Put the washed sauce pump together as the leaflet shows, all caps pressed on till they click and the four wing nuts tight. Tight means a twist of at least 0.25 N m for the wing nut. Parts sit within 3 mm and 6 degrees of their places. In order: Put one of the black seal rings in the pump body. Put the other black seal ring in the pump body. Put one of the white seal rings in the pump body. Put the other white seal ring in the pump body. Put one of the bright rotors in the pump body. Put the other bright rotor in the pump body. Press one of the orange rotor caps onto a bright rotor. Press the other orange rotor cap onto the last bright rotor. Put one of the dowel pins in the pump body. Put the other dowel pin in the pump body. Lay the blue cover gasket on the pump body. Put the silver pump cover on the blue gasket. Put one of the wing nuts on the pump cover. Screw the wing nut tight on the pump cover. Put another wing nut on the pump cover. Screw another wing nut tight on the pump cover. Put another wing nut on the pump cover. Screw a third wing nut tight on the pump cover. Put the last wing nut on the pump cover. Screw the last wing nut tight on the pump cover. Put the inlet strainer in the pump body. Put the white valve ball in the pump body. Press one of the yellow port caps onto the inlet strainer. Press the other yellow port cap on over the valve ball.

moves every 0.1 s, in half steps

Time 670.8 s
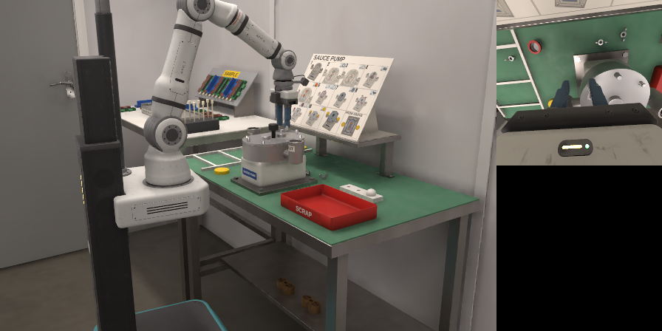C516 R529587692498600500552501414036e459482652

R493500458
R471500461
R454500474
R451500494
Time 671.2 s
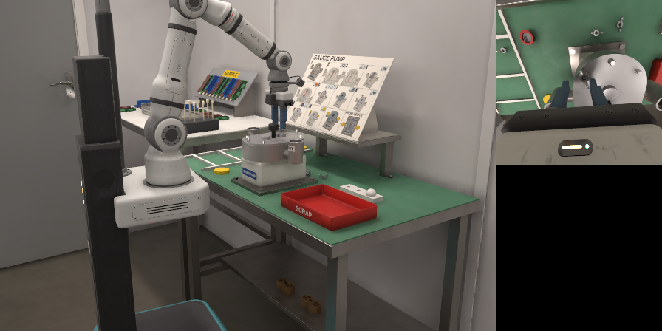C516 R523587686499600500552501415037e454480648

R464500517
R487500534
R507500544
R529500539
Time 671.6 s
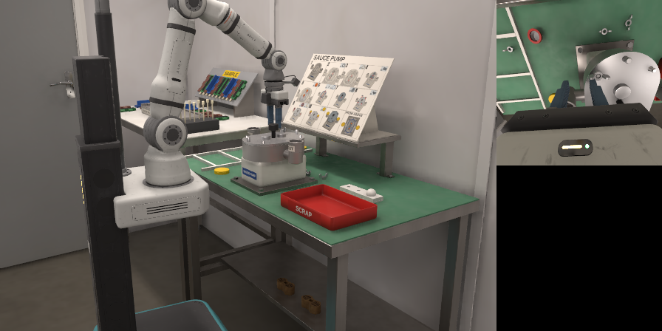C516 R521587692499600499552500414037e453480650

R545500524
R548500504
R538500480
R515500465
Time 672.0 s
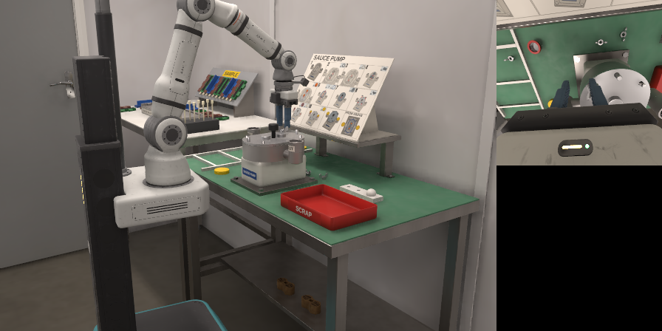C516 R529588692499600500552501414036e459482652

R493500458
R484502461
R490508472
R498512484
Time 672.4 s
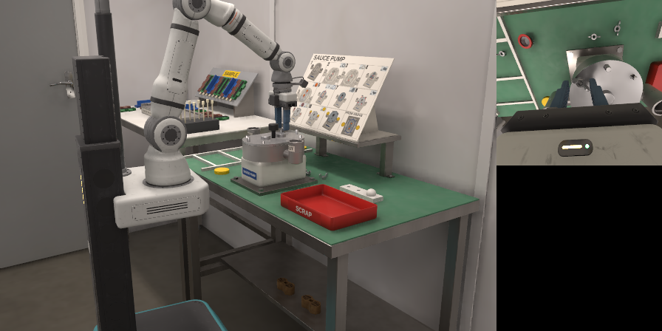C516 R527589685499600500552501415037e457481649

R502514495
R500512500
hold
hold
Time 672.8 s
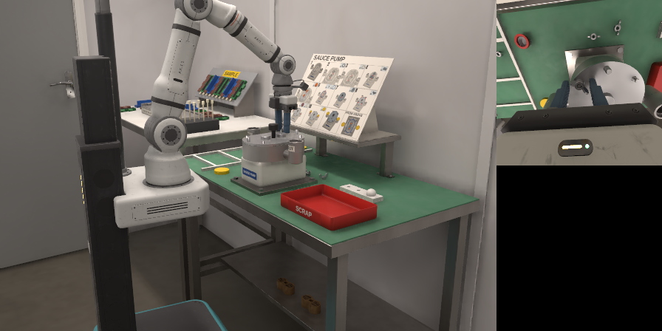C516 R527591685499600500552500415037e458481649

hold
R500498500500500500473
hold
R500500500
hold
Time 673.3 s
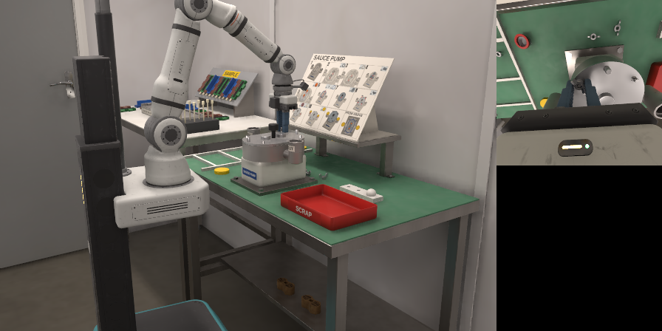C516 R528591685499600500552500415017e458481649

hold
hold
R500500500500520500500
R500500500500554500500
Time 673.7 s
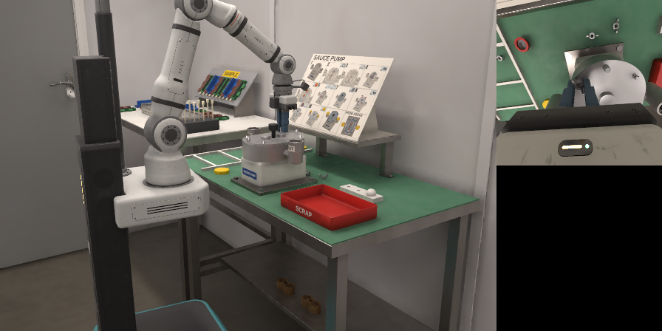C516 R528591685499600500543500410017e458481649

R500500500500578500500
R500500500500586500500
R500500500500588500500
R500500500500588500500
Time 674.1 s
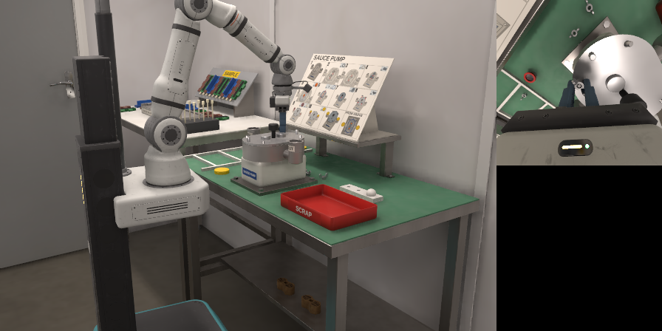C516 R528591685499600500482500402017e458481649

R500500500500588500500
R500500500500588500500
R500500500501588502500
R500500500501588502500
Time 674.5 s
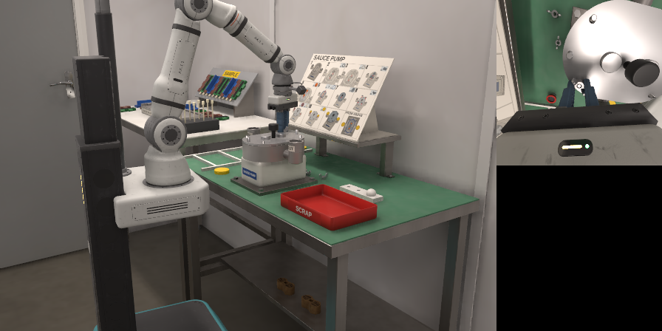C516 R528591685499600500427499432017e458482650

R500500500500588500500
R500500500500588500500
R500500500500580500500
R500500500500566500500
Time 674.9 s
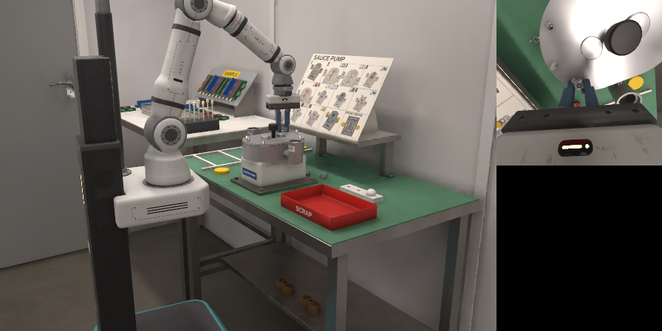C516 R528591685499600500401499484017e458482650

R500500500500554500500
R500500500500550500500
R500500500500544500500
R500500500500532500500
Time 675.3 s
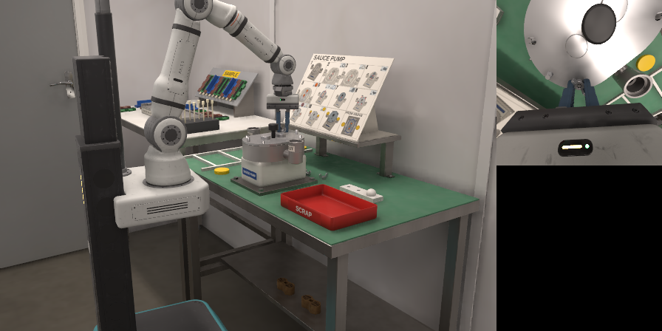C516 R528591685499600500401499515017e458482650

R500500500500524500500
R500500500500522500500
R500500500500520500500
R500500500500520500500
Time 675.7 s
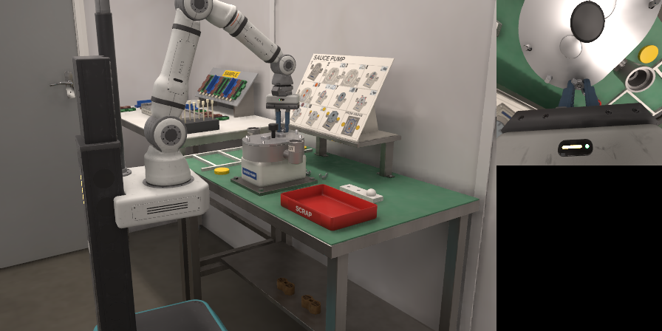C516 R528591685499600500403499526017e458482650

R500500500500522500500
R500500500500522500500
R500500500500522500500
R500500500500522500500
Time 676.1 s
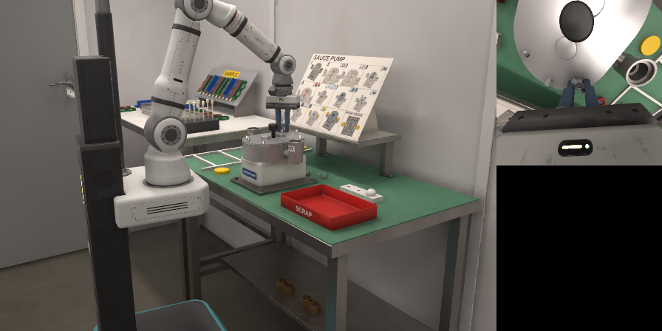C516 R528591685499600500407499537017e458482650

R500500500500522500500
R500500500500522500500
R500500500500522500500
R500500500500500500500
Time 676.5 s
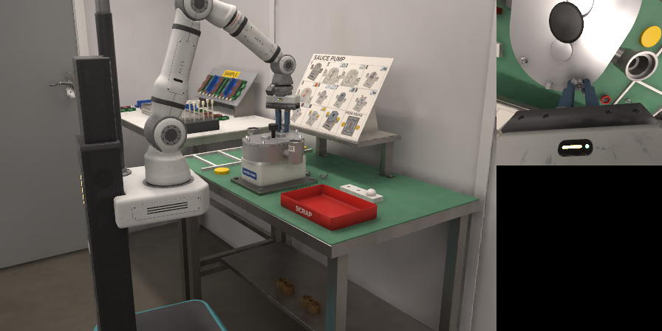C516 R528591685499600500411499546017e458482650

hold
hold
hold
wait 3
R500500500500502500514
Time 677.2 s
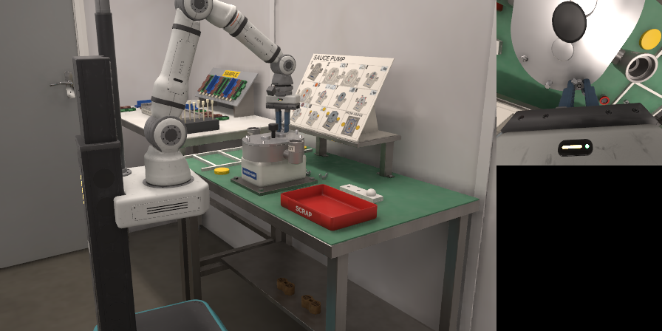C516 R528591685499600500410499543017e458482650

hold
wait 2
R500500500500500500500
hold
hold
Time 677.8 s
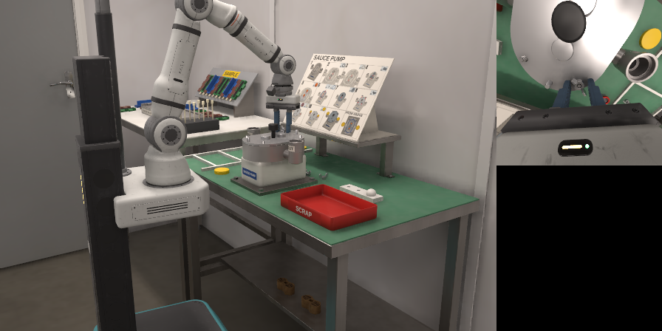C516 R528591685499600500410499543031e458482650

R500480500
R499464503
R490464519500494500500
R478480540500484500500
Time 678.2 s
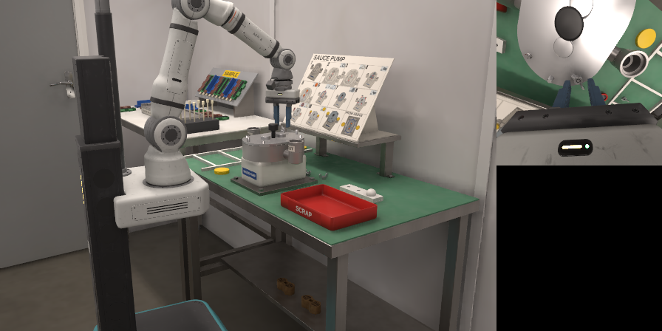C516 R527585686499600500409499542031e455481649

R464502570500468500500
R453520593500452500500
R451542607500440500500
R455556612500430500500
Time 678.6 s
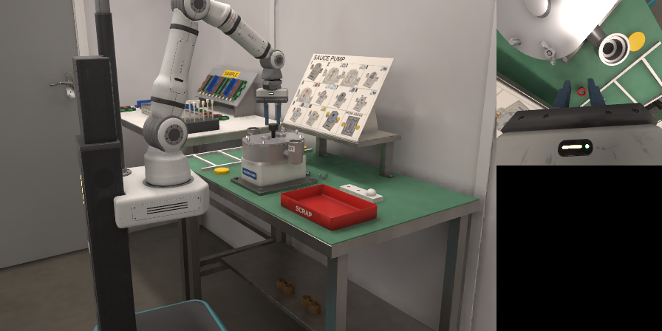C516 R518589704499600499401500511031e456482655

R458566608503426501500
R462572607503428501500
R464580602503436501500
R466582601502446499500
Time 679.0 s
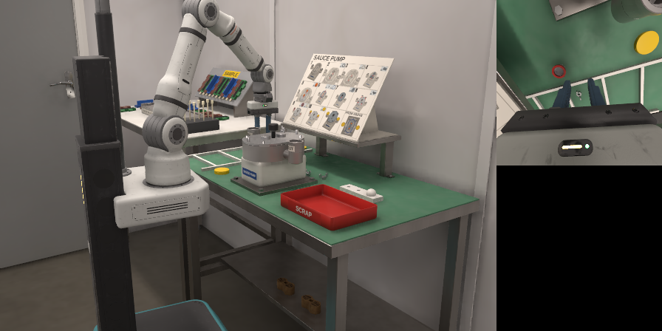C516 R510604726499600499408499462031e462488671

R472582599502466499500
R478576593502484499500
R487564571
R493546545
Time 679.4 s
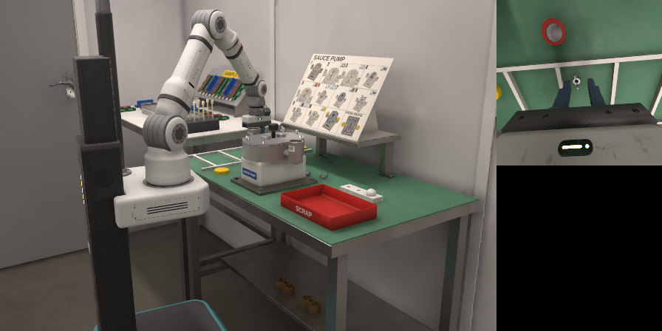C516 R505619745500600499415499447031e467498687

R497522522
hold
R501500502
hold
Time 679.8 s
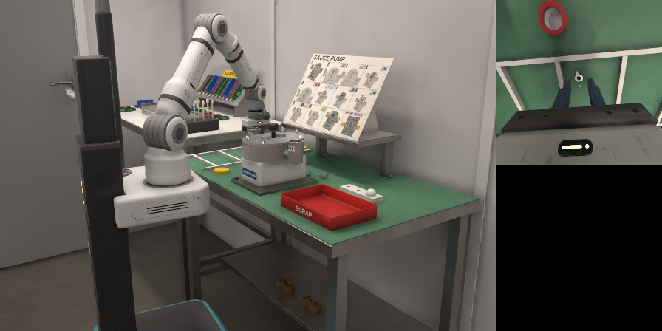C516 R505622748500600500415500447031e467500690

R500504500
R501520497
R501538497
R502540499
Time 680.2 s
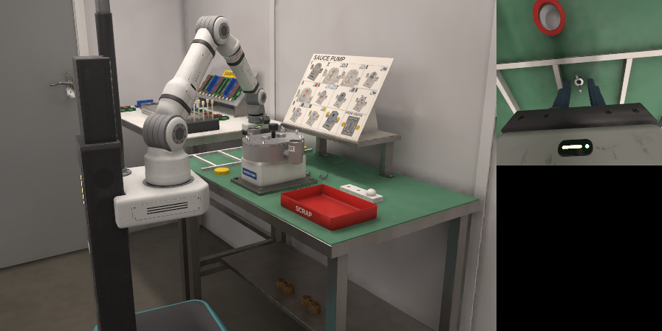C516 R505628747500600500415499447031e469502692

R500530500500502500479
R500514500
hold
R500500500
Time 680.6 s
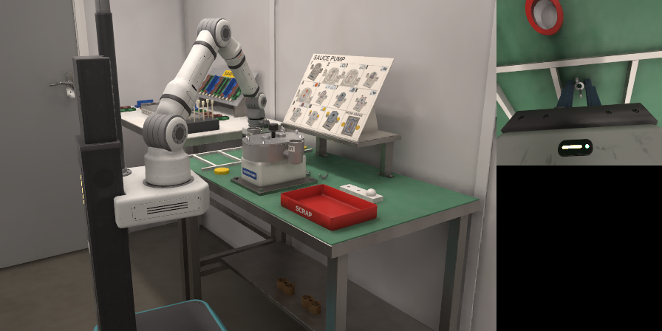C516 R505631747500600500415500448018e470504694

hold
hold
R499496498
R501478497
R503456490
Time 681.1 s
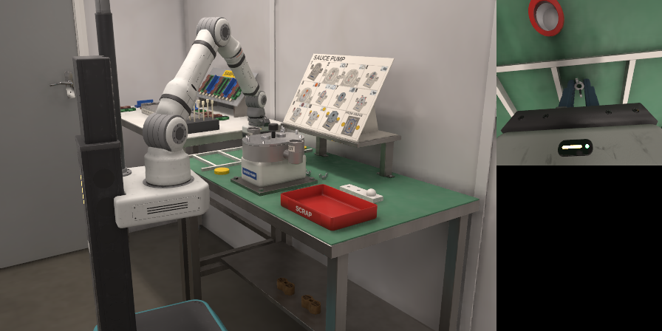C516 R505628747500600500415500448017e469503693

R507430468500498500500
R510414439498494501500
R513406419500476500500
R514406410500456500500
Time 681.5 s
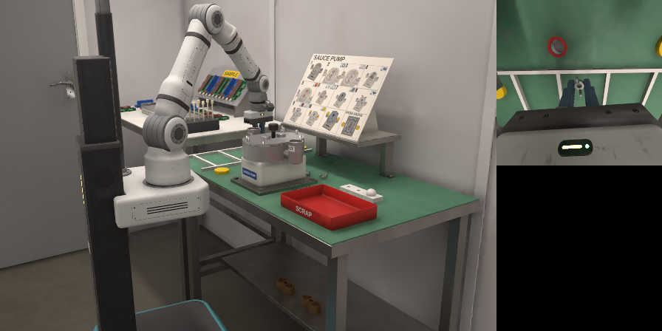C516 R507610734500600500422500438017e465493679

R513406406498438501500
R511406405498426501500
R505410402498418501500
R499416396499412498500
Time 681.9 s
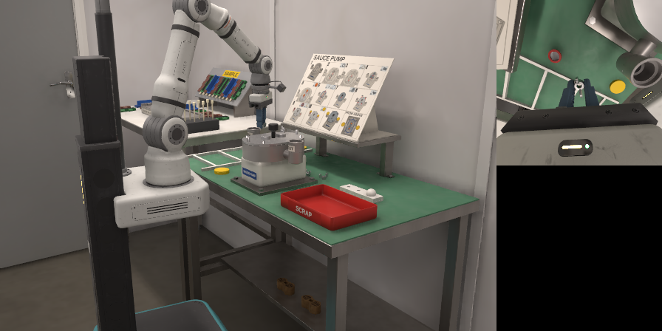C516 R509591714499600501465501406017e455483660

R494432389499406498500
R490450383497404499500
R488464377497404499500
R486474373497404499500
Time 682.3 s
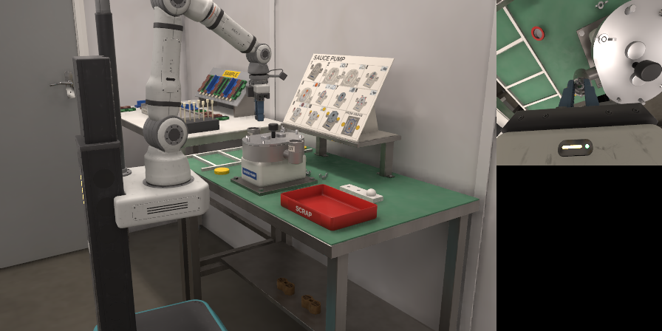C516 R507581689500600502533502405017e441478643

R487482369497406499500
R491490367496410499500
R499498367496416499500
R506506368496422499500
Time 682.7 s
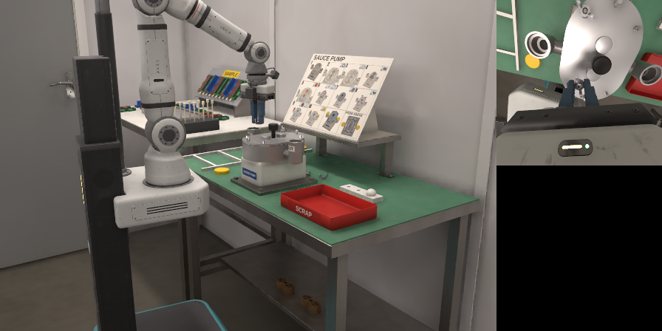C516 R505579662499600501582501443017e428477635

R516518379498434501500
R521528399498448501500
R519534436496468499500
R510534469496482499500
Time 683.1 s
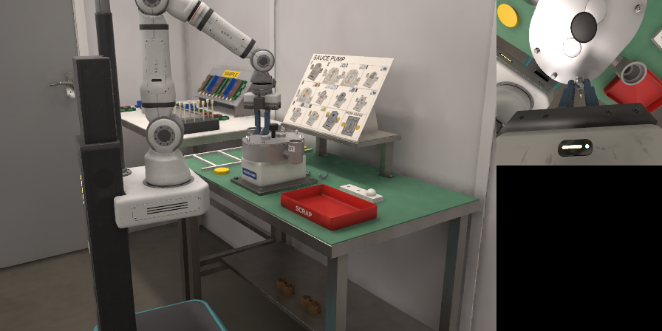C516 R509585644499600501596501472017e430477636

R505524490
R501510497
hold
hold
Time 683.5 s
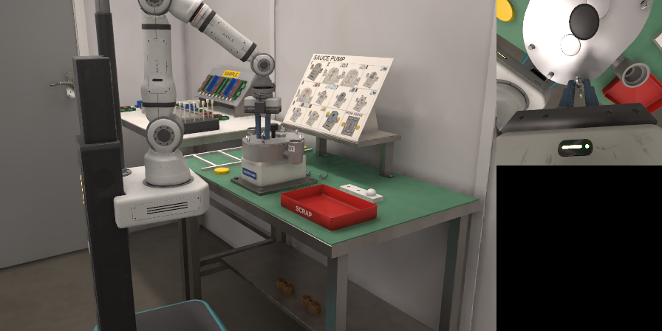C516 R509587644499600500596501474017e432477637

R500500500
R499502498
R499504498
R499508498
R500508500
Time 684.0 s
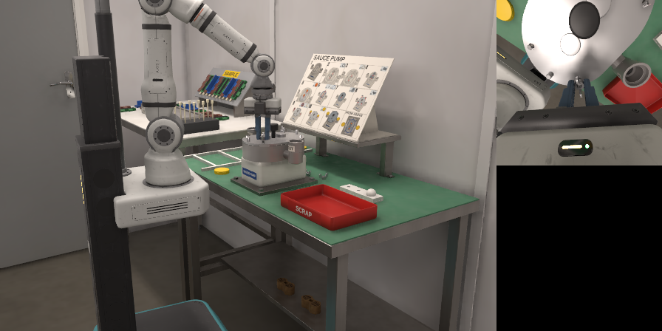C516 R509588643499600500596501474017e432477637

R500508500
R500508500
R500508500
hold
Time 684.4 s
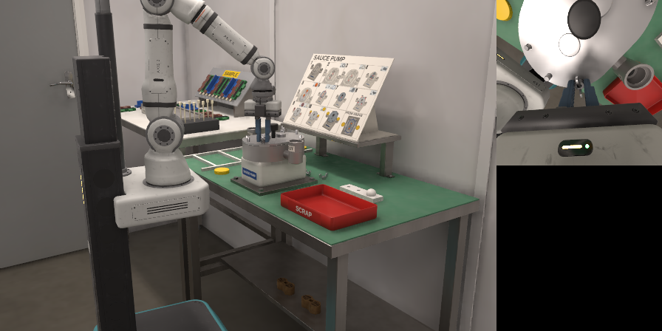C516 R509589643499600500596501474017e433477637

hold
R498502501500500500520
hold
hold
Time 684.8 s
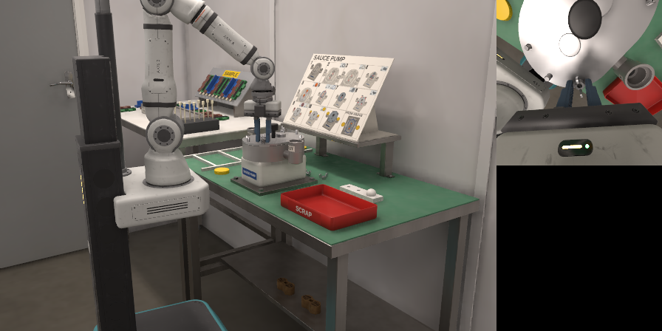C516 R509590644499600500596501474027e433477637

R500502500
hold
hold
R500492500502494499500
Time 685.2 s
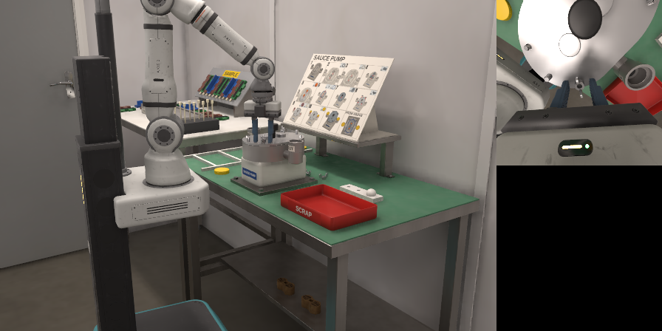C516 R509590644499600500597501474037e434477637

R502478499500480500500
R510476509500476500500
R525488527
R538498529
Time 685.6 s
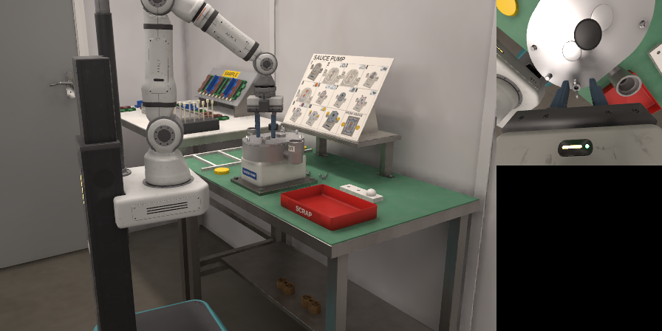C516 R512586647499600500599501486037e434477637

R543500514
R535500490
R528500466
R511500454
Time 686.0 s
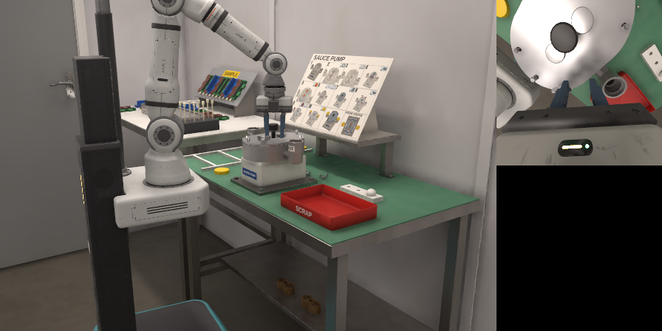C516 R519586644498600501599502485038e441478637

R491500450
R473500461
R462500482
R463500509
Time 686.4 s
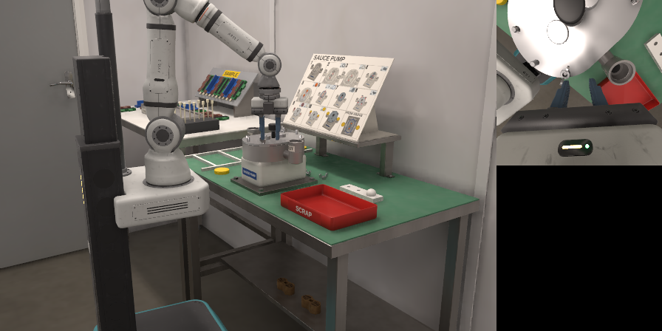C516 R514587638499600501599501485036e436477637

R471500532
R489500546
R509500550
R527500539
